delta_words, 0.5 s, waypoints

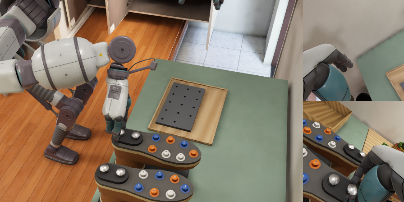R -99 855 770, 0 100 -1, -27 -1 -96, 16, tips 22 32 153, 23 84 155, 9 53 90. L 188 706 1304, 0 100 0, -97 0 26, 119, tips 22 14 152, 30 -130 154, 6 -130 154. Base. Camera 1052, 0 69 73, 100 0 0

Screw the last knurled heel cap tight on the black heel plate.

R right 1 near 1 ccw 52 open 1t500501500i500500500m500502503 L left 1 B500500500
